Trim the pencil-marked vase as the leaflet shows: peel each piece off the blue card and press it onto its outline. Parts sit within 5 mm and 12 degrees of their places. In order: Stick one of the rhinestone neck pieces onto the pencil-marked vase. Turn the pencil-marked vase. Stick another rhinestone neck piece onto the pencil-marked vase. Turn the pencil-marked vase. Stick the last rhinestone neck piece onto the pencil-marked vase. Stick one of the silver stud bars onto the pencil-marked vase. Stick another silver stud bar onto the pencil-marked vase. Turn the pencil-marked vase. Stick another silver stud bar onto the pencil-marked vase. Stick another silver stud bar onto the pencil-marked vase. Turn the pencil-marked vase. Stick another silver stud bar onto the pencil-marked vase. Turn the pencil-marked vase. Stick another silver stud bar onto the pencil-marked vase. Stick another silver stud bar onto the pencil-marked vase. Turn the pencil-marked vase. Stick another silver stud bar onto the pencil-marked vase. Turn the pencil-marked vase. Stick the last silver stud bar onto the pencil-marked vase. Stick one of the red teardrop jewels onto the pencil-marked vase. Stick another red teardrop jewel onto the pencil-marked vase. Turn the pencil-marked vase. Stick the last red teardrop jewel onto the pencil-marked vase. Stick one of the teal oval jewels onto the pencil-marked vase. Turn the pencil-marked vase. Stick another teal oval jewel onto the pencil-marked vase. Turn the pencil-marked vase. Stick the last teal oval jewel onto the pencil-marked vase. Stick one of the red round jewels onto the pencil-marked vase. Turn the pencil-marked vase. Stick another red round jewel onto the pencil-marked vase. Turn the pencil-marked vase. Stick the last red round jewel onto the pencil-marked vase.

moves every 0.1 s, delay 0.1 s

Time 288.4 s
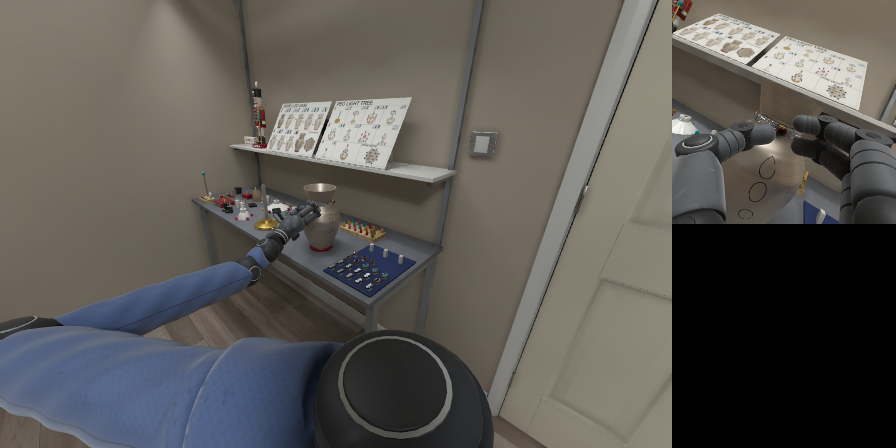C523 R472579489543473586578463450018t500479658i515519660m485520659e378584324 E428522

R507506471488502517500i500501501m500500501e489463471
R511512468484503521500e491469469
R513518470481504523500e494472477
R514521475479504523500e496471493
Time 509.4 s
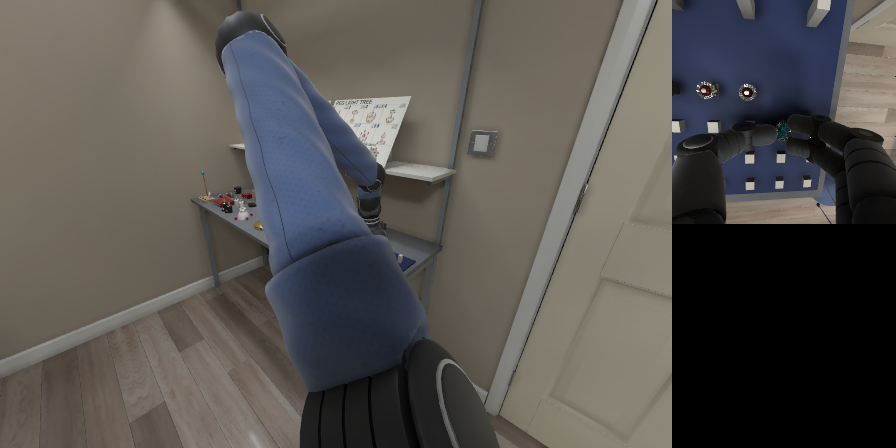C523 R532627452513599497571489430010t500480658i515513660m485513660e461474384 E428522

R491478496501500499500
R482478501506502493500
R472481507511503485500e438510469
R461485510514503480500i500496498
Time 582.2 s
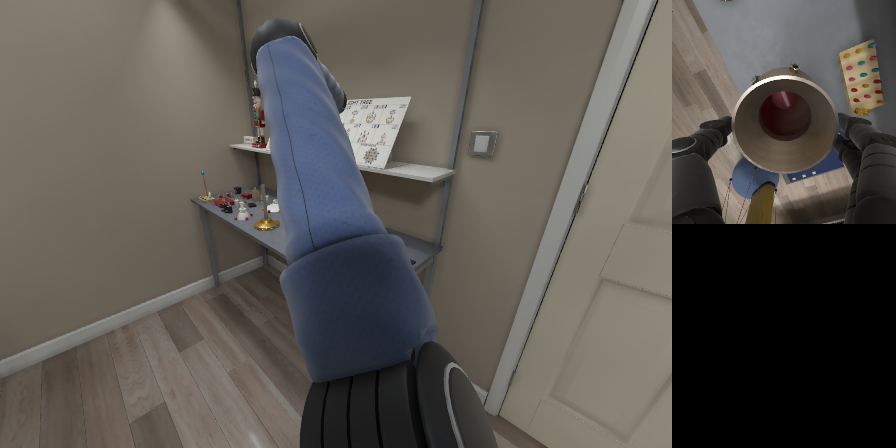C523 R479566506499600500594501535128t500423677i515574678m485574678e474474390 E428522

R501471497i500508500m500509500
R501479498t500498500i500504500m500505500
Rm500500499
Ri500498500m500498500
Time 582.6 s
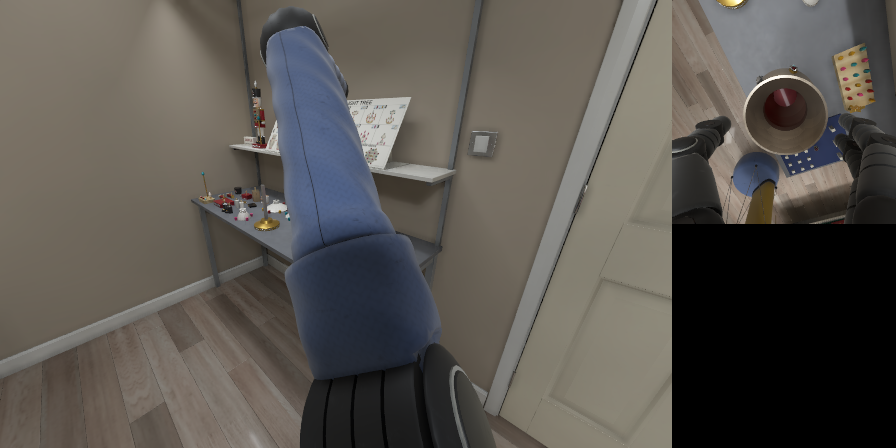C523 R479557506499600500594500535142t500418677i515582678m485582678e479471389 E428522

hold
R502497496t500505500i500496500m500496500
R511493489500503504500t500512500i500488500m500488500
R523489479499508508500i500488500m500488500
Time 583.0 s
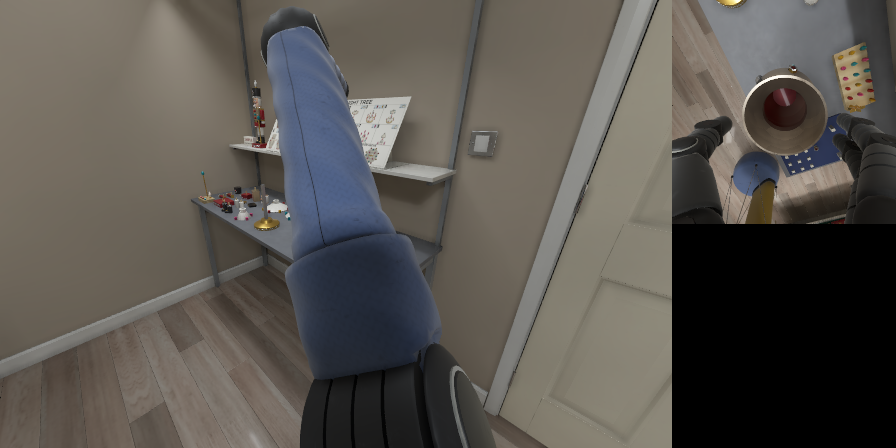C523 R479557506499600500594501534135t500421677i515578678m485578678e479471389 E428522

R539490465496514513500t500508500i500488500m500488500
R547496454494519516500t500504500i500488500m500488500
R548511449493522515500t500504500i500488500m500488500
R543526450491523511500t500506500i500488500m500488500e530484487
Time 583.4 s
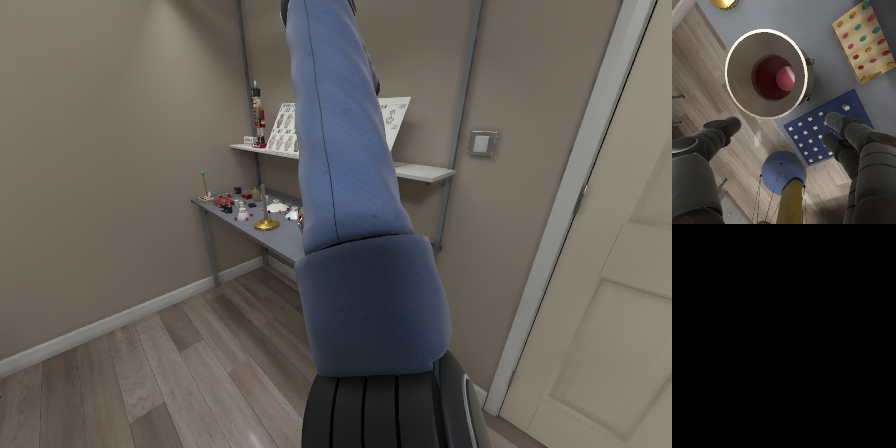C523 R492555494483598497597518516110t500431677i515564678m485564678e490460381 E428522

R536540456490523506500t500508500i500488500m500488500
R533550462490523501500t500509500i500488497m500488497
R530556468491522495500t500509500i500488492m500488492
R528559473492521491500t500509500i500487485m500487486
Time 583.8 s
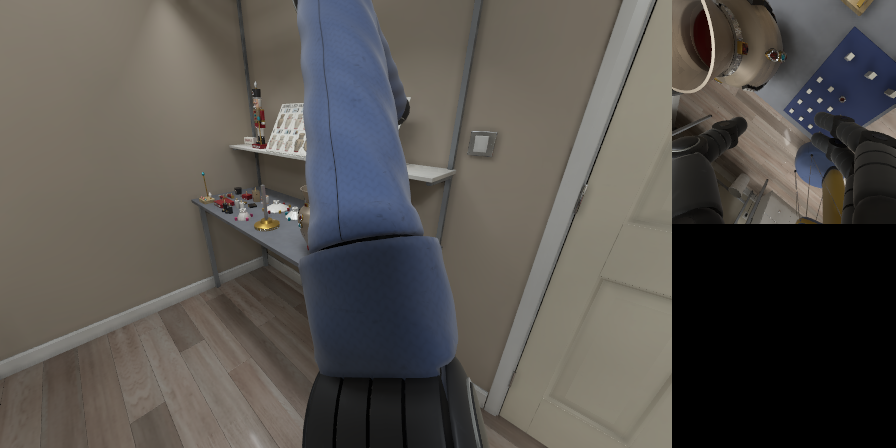C523 R509574474471595493593527477083t500441677i515547676m485547676e495455376 E428522

R526561479494521488500t500509500i500488486m500488486e464525519
R526562484496521485500t500511494i500489491m500489490e459531521
R526562489497520482500t500512489i500490496m500490495e451538522
R524560493498519480500t500512485m500493499e449544523
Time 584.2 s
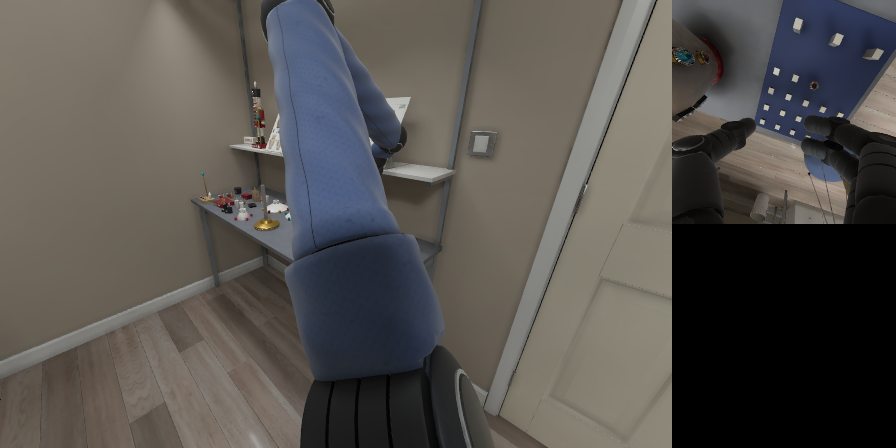C523 R520600466485599492585509448054t500454674i515531661m485531661e482463382 E428522

R520549497500516482500t500512487i500494499m500495500e455541520
R516536498501511485500t500509492i500496500m500496500e464535515
R510518499501506490500t500507497
Rt500505500
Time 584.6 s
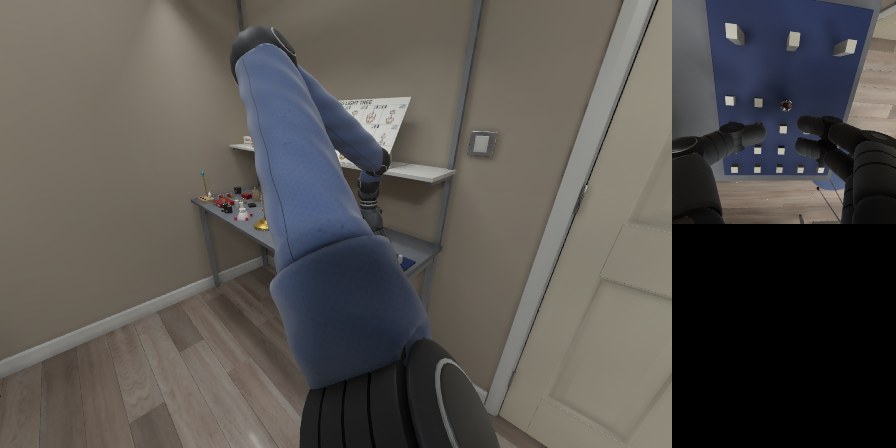C523 R529619465506600492572490431033t500468658i515524660m485524660e465477389 E428522

R500498500t500505500
hold
Rt500504499i500498499m500498499
Rt500500499i500499500m500499500
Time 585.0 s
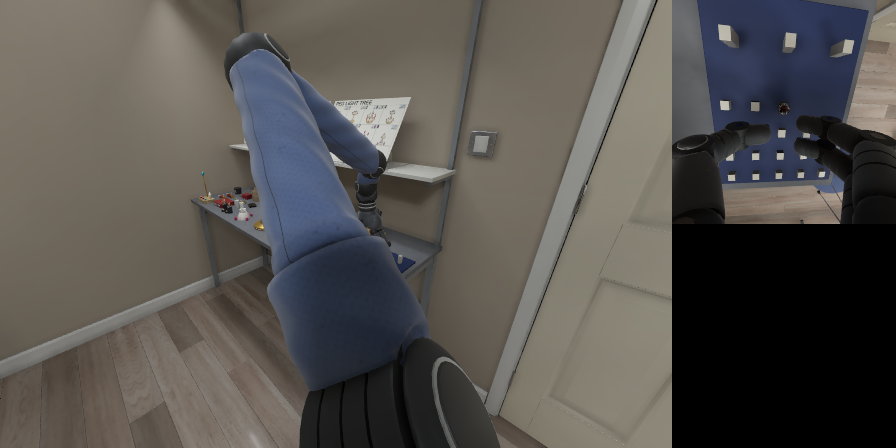C523 R529620465508599492571489431027t500473658i515523660m485523660e462480389 E428522

Rt500502499i500498499m500498499
R500498500t500501501i500501501m500501501
Rt500501501i500501500
hold
hold
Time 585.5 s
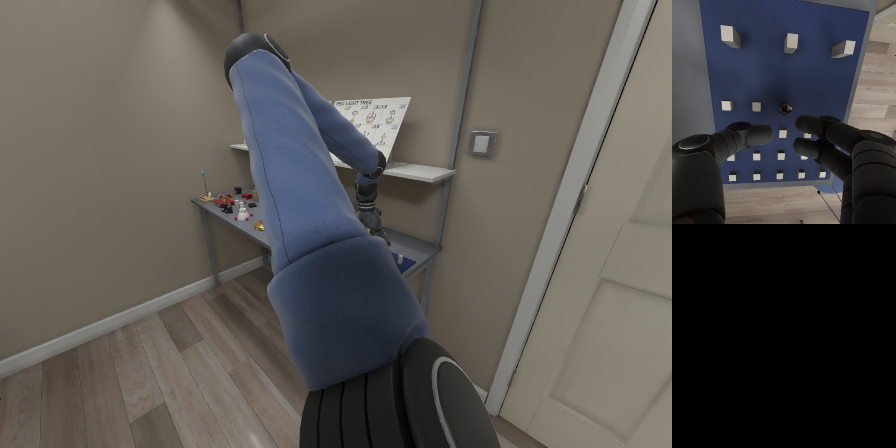C523 R529620465508599492571489431024t500476658i515523660m485523660e462480389 E428522

R505508501501500501500
R508517502
R509520502
R505514501
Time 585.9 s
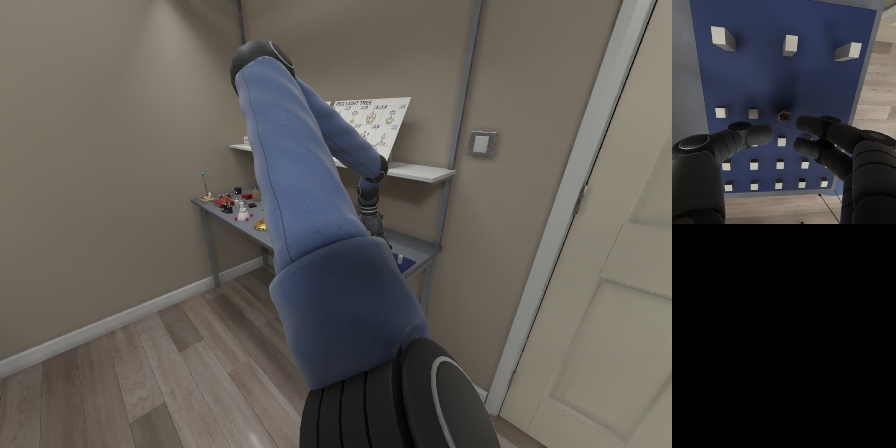C523 R531625466507599493571490431025t500476658i515523660m485523660e463482392 E428522

R502507499
R501503498
hold
hold
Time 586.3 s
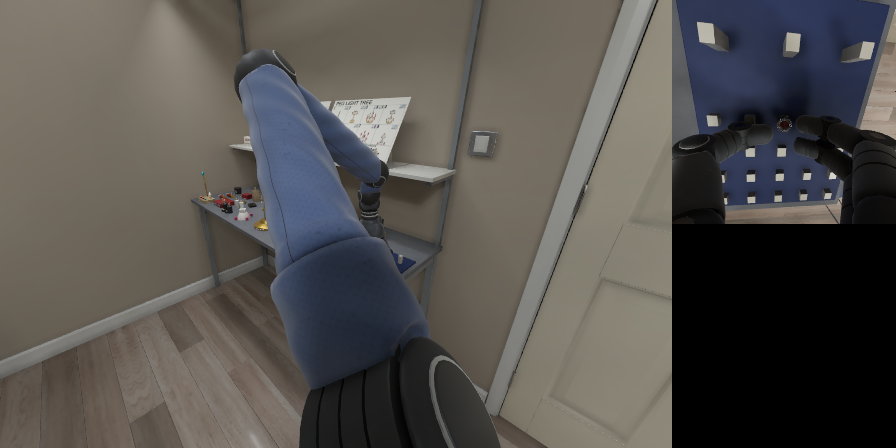C523 R531628466507599493571490431025t500476658i515523660m485523660e464485394 E428522

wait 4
R501498498
hold
hold
R501498499
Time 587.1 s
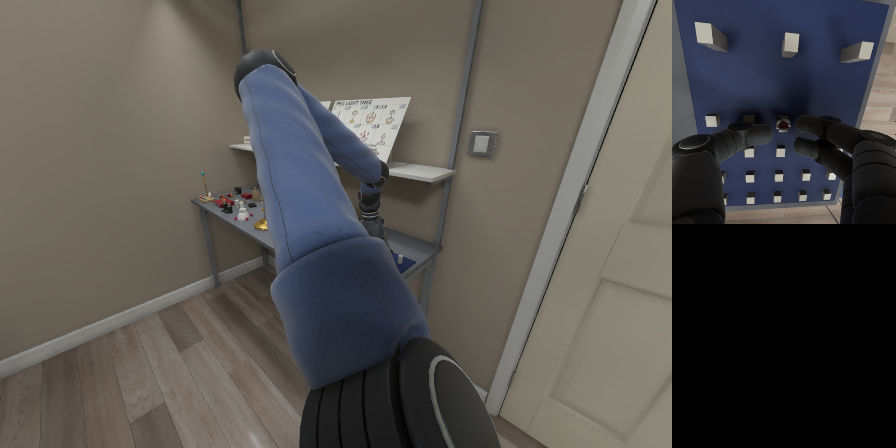C523 R532628466507599493571490431025t500476658i515523660m485523660e464485394 E428522

hold
Rt500505500i500495500m500495499
hold
Rm500495500
Rt500503500i500495500m500495500
Rt500503500i500495500m500495500
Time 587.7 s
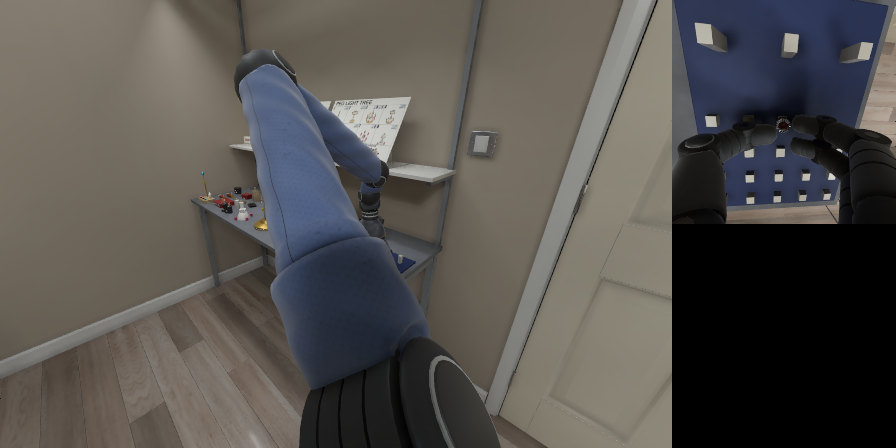C523 R532628466507599493571490431015t500480658i515518660m485518660e464485394 E428522

Rt500498500i500495500m500495500
Ri500495500m500495500
Ri500501500m500495500
Ri500501500m500495500
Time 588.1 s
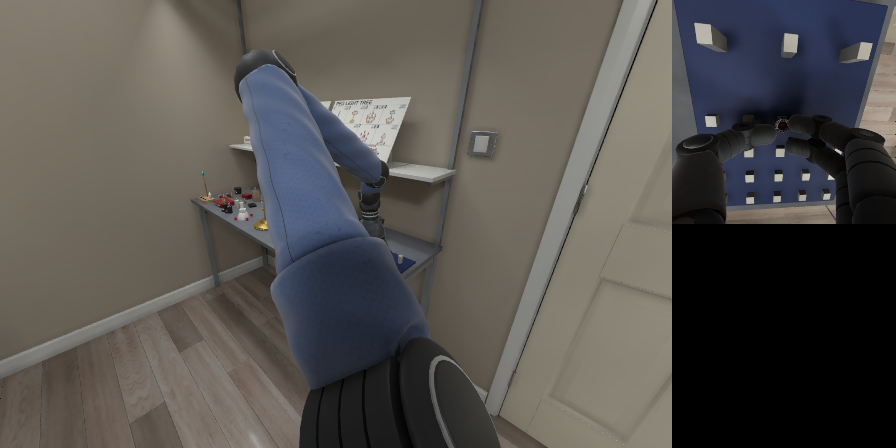C523 R532628466507599493571490431011t500479659i515514661m485512660e464485394 E428522

Rt500502500i500499499m500500499
Rt500504499i500496499m500500499
Rt500504499
Rt500503499m500499500
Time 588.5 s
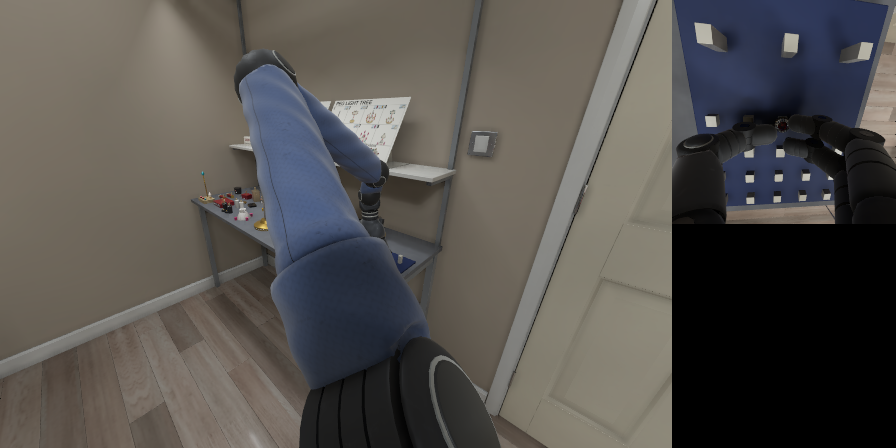C523 R532628466507599493571490431009t500480659i515514660m485510659e464485394 E428522

hold
R500497499i500496498
R500493500500501499500
R498487499
R495480497
